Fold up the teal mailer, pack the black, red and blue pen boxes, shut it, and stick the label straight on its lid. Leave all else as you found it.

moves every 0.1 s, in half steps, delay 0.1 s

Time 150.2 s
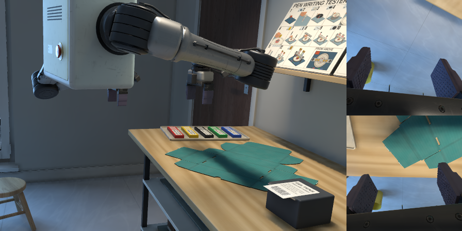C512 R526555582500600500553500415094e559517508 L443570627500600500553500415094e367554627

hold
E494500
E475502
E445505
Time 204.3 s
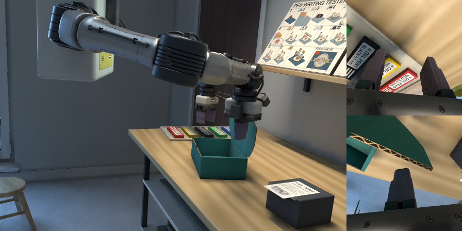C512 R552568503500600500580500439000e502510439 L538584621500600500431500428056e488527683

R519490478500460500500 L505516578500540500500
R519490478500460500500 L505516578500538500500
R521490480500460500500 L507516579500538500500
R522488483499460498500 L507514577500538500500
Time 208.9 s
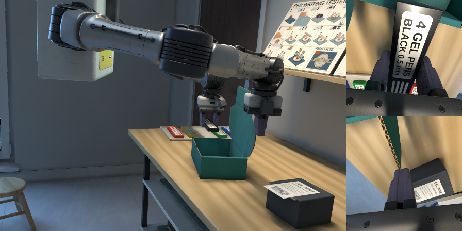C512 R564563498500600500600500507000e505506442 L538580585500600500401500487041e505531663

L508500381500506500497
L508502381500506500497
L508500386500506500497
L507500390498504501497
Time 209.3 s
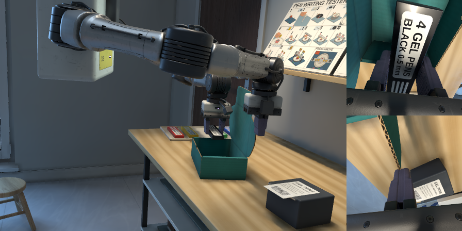C512 R564563498500600500600500507000e505506442 L540581561500600500400500491041e514534641

L507500413498504499497
L504500455499502498497
L502500491499500498497
L499500504500500500497
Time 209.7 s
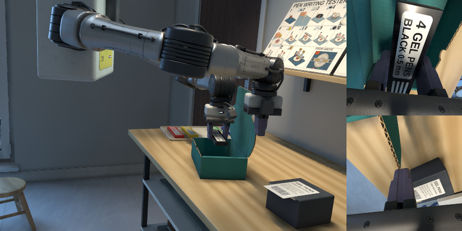C512 R564563498500600500600500507000e505506442 L541581546500600500400500493041e517535624

L499500502500500500497
L499514498500500500497
L502544499500500500497
L501570502500500500497
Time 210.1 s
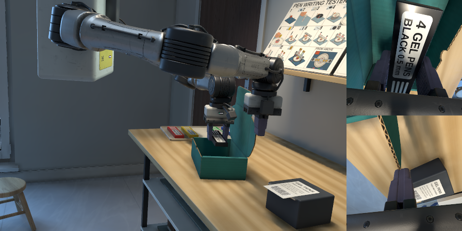C512 R564563498500600500600500507000e505506442 L541582546500600500400500493041e517535624

L498580501500500500497
L498576501500500500497e487528491
L500568500500500500497e489522491
L502550499500500500497
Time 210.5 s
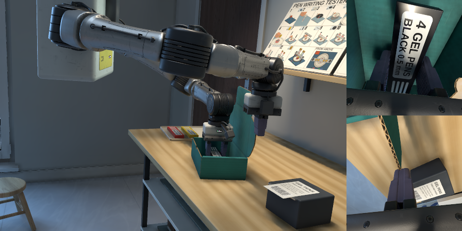C512 R564563498500600500600500507000e505507442 L541598546500600500400500493041e514541623

L500532500500500500497
L500516500499500498515
hold
L500502500500500500500
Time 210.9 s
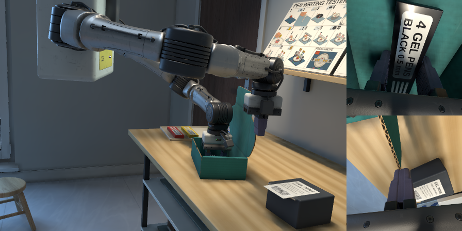C512 R564563498500600500600500507000e505506442 L541604546500600500400500493043e513544622

L500500500
hold
hold
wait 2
L500454500
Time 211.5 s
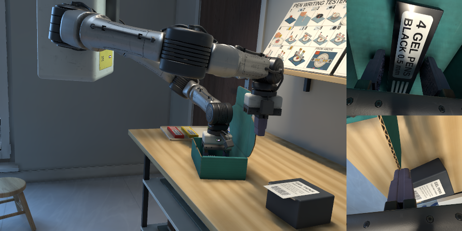C512 R564563498500600500600500507000e505506442 L541604546500600500400500493056e513544622

L499410502
R502500499 L497386513
L492400531
L480428562500498500500
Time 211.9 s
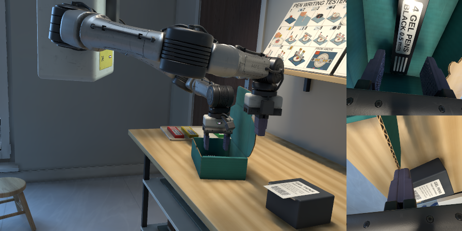C512 R564563498500600500600500507000e505506442 L540587548501600500400501493056e515539625

L470460587501496502500
L463488606501494502500
L462500608501494502500e466492607
L462506608500496500500
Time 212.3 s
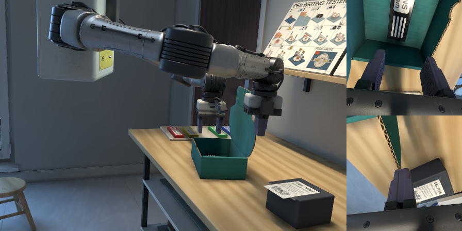C512 R564563498500600500600500507000e505507442 L534580566500600500401500490056e513535642

L464504608500496500500
L464504608501494502500
L464506608501494502500
L463510606
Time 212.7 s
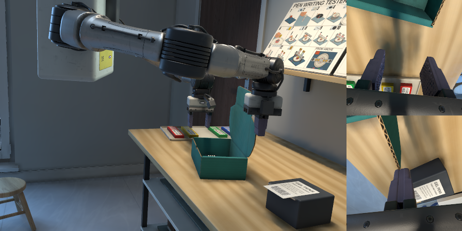C512 R564563498500600500600500507000e505507442 L527580588500600500401500486056e503533663

L464512608500496500500
L463514606500494500500
L465516605
L464520603502496501500
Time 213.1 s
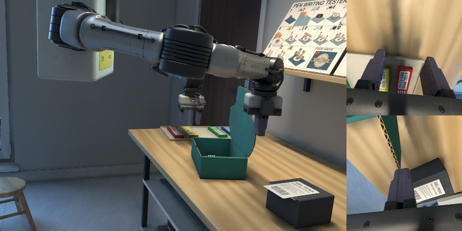C512 R564563498500600500600500507000e505507442 L519583610500600499401500483056e488529682

L465520605502496499500
L465520605500494500500
L463520606500494500500
L465520599
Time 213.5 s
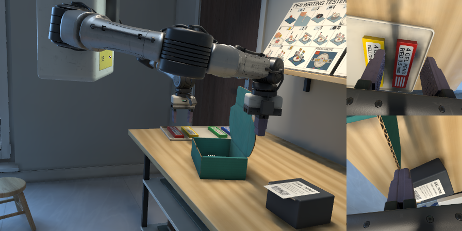C512 R564563498500600500600500507000e505507442 L512587631500600500402500480056e470521696

L470516587500496500500
L482510553
hold
L500502500
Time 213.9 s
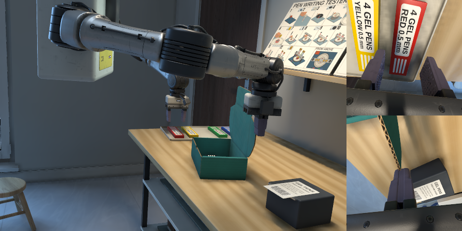C512 R564563498500600500600500507000e505507442 L507590646500600500403500477056e457513703

hold
L500506500
L501530502501494502500
L501558502500490500500e516522489
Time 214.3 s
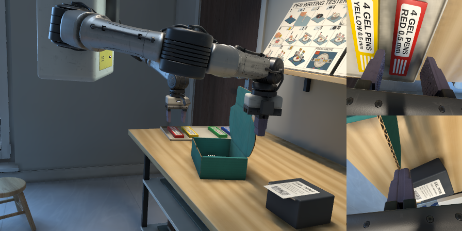C512 R564563498500600500600500507000e505507442 L507591646500600500403500477056e457514703

L500566500500492500500e516524489
L500556500500496500497e514522490
L500534500500498500497
L500516500
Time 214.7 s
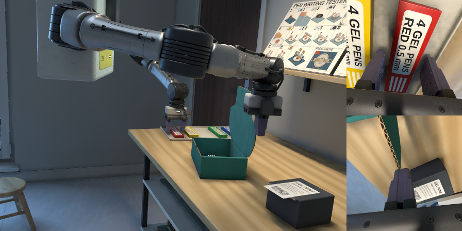C512 R564563498500600500600500507000e505506442 L507603646500600500404500472055e459518701

L502504499500500500497
hold
L500498500500500500497
hold
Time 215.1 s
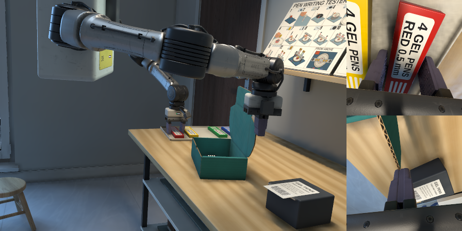C512 R564563498500600500600500507000e505506442 L507604646500600500404500472047e460519700

L501500502500500500497
hold
L500500500500500500497
hold
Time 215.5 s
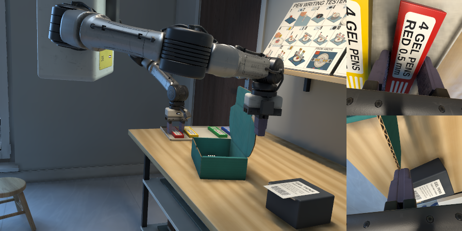C512 R564563498500600500600500507000e505506442 L507604646500600500404500472042e460519701

L501472496500500500497
L504428491
L514412467499502498497
L523432433500506500497
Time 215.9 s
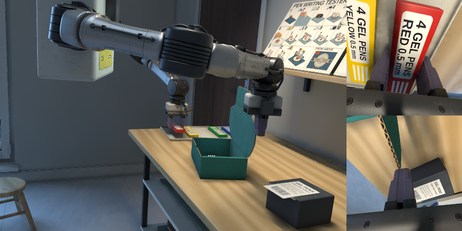C512 R564563498500600500600500507000e505506442 L508595645500600500404500472041e459517701

L531456404500506500497
L538470390500506500497
L538474390500506500497e592540443
L536476392500508500497e594534434
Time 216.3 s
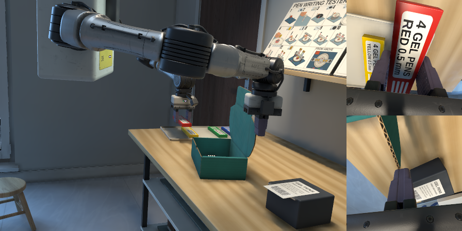C512 R564563498500600500600500507000e505506442 L514586626500600500403500476041e470521696

L536476392500508500497
L536480392500506500497
L538482392500506500497
L538488390500506500497
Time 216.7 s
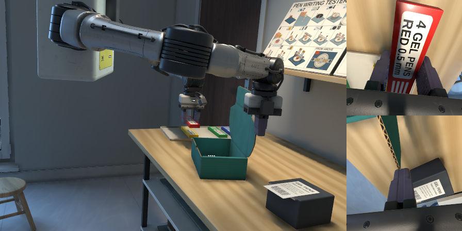C512 R564563498500600500600500507000e505506442 L522582604500600500402500481041e489528681

L538492390500506500497
L536498390498508501497
L536500390498508501497
L536500390499506498497
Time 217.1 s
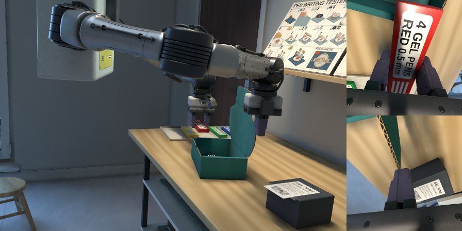C512 R564563498500600500600500507000e505506442 L529580581499600500401499486041e504533662

L538500390499506498497e550502395
L536500390500506500497
L537500394500506500497
L533500402499506498497
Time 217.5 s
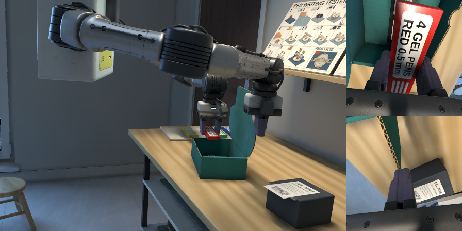C512 R564563498500600500600500507000e505507442 L537580558499600500400499490041e514534640

L524500429499504498497
L512500468500502500497
L503500495500500500497
L501500504499500498497
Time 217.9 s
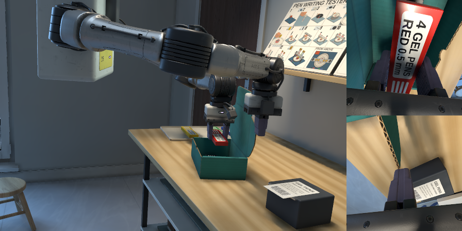C512 R564563498500600500600500507000e505507442 L541580546500600500400500493041e518534624

L501500502499500498497
L500502500500500500497
L500526500498500501497
L500566500500500500497
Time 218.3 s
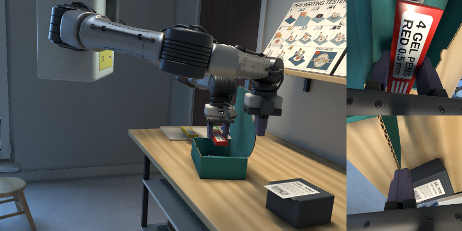C512 R564563498500600500600500507000e505507442 L541581546500600500400500493041e518534625

L498590501500500500497
L498588499
L500564500500500500497
L501536502500500500515
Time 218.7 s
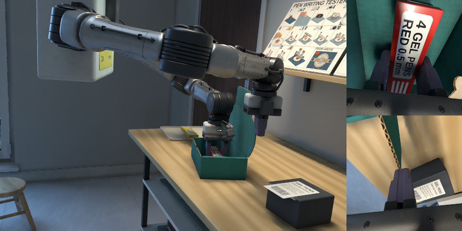C512 R564563498500600500600500507000e505507442 L541598546500600500400500493041e514541623

L502514499
hold
L500500500
hold
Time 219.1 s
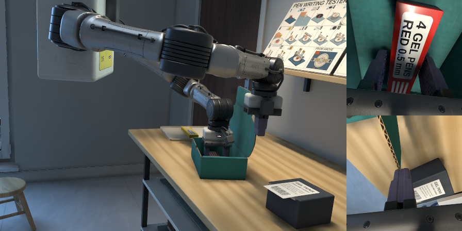C512 R564563498500600500600500507000e505507442 L541601546500600500400500493056e513543622

hold
hold
hold
L500454500
L499408504e521456517
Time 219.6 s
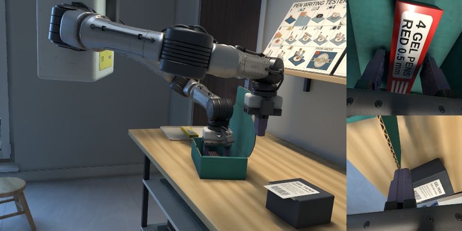C512 R564563498500600500600500507000e505507442 L541601546500600500400500493056e513543622

L501392527e523446537
L499412554
L493448585501498502500
L490480607501496502500
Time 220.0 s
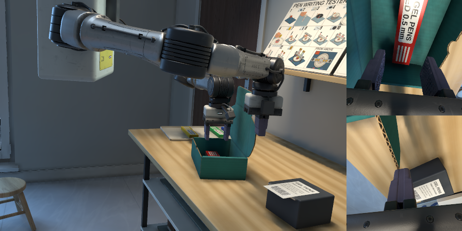C512 R564563498500600500600500507000e505507442 L541581553501600500400500493056e516535630

L491500617500496500500
L492504619500496500500
L492504619500496500500
L491504617501496502500
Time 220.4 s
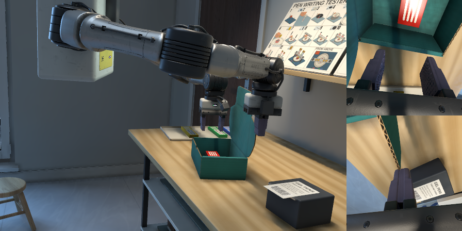C512 R564563498500600500600500507000e505507442 L539580577501600500401500490056e511533651

L495504616501496502500
L503506615500496500500
L518508615502496499500e450472574
L529512610502496499500e458472559
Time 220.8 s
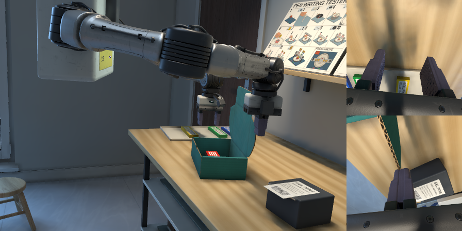C512 R564563498500600500600500507000e505507442 L538581601500600499401500487056e500530670

L544512606500496500500
L553514601500496500500
L561514599500496500500
L562516597500496500500
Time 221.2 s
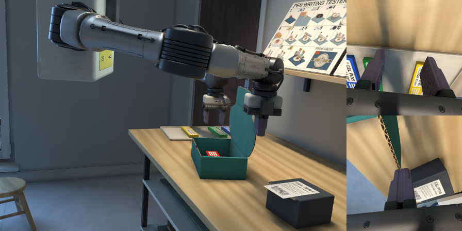C512 R564563498500600500600500507000e505507442 L548584623500600500401500484056e492525680

L564516596500496500500
L562516597502496499500
L564516596502496499500
L564514594
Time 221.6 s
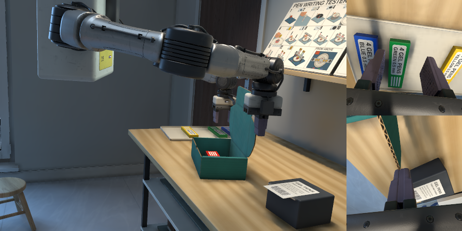C512 R564563498500600500600500507000e505507442 L561587643500600500402500481056e491524682

L560514589499496498500
L554512581
L533508551
hold
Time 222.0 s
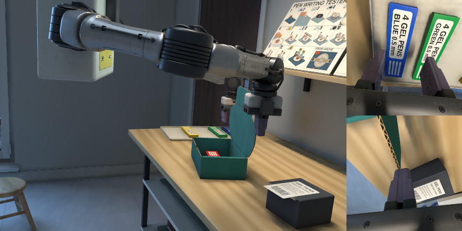C512 R564563498500600500600500507000e505507442 L572590661500600499402500479056e494525679

L502500499502500499500
hold
L501504498
L501530498e507508490
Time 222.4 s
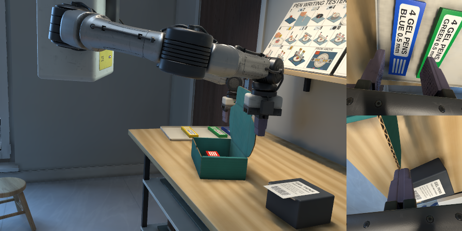C512 R564563498500600500600500507000e505507442 L573590662500600500402500479056e495525678

L501560498e509520481
L499568498
L500558500500500500497
L501534502500500500497
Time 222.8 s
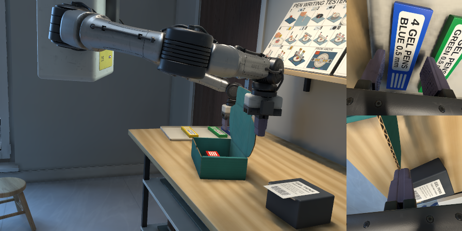C512 R564563498500600500600500507000e505507442 L573601661500600500402500479056e496528675

L501514502
L500502500
L500502500500500500497
hold
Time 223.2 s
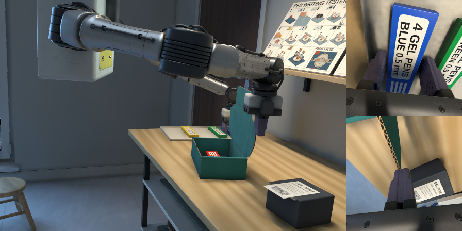C512 R564563498500600500600500507000e505507442 L573604661500600500402500479051e497530673

L500500500500500500497
L500500500
L500500500500500500497
hold
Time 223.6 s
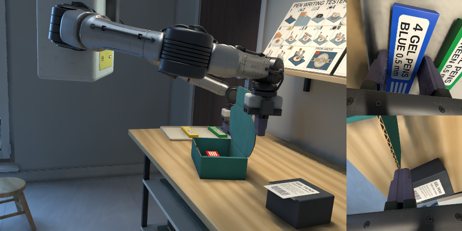C512 R564563498500600500600500507000e505507442 L573604661500600500402500479045e497530673

L500500500500500500497
hold
L500500500500500500497
hold
L499492498500500500497
L497456497500500500497
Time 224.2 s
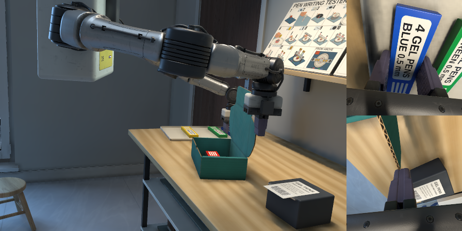C512 R564563498500600500600500507000e505507442 L573604661500600500402500479041e497530673

L492420488500500500497
L475420463500500500497
L456446431500502500497
L442470410500504500497e480486524
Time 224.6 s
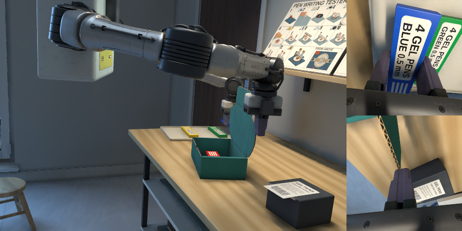C512 R564563498500600500600500507000e505507442 L571592658500600500402500479041e494525678

L438478405500504500497e488490516
L439480407499504502497
L439482407499504502497
L438484405498504501497
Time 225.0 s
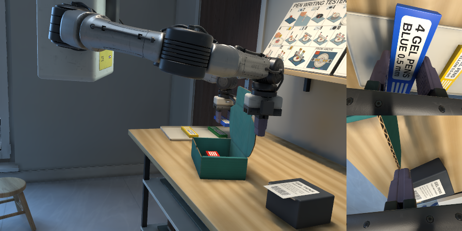C512 R564563498500600500600500507000e505507442 L559586640500600501402500482041e491523682

L440484403500504500497
L442482404500504500497
L444482404498504501497
L450484402499504502497
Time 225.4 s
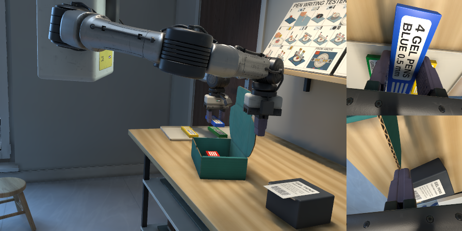C512 R564563498500600500600500507000e505507442 L547583620501600501401501484041e492525680

L461488397501504502497e540514451
L476492391500504500497e551514436
L490496389500504500497
L500498388498504501497
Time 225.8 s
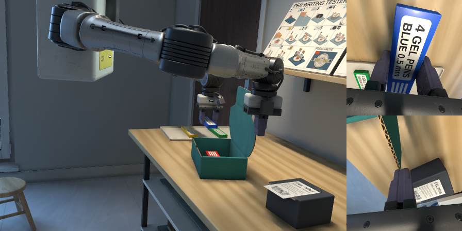C512 R564563498500600500600500507000e505506442 L538580599500600500401500487041e500528671

L504500389498504501497
L508500388500504500497
L508500388500502500497
L509500390500502500497
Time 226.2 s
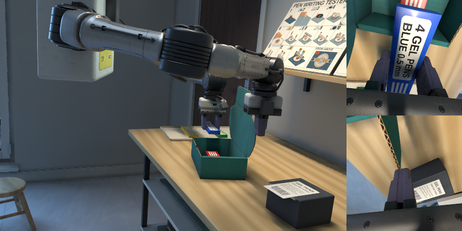C512 R564563498500600500600500507000e505507442 L539580576500600500401500490041e510532653

L507502390500504500497
L508500394500504500497
L507500405
L505498443499502498497
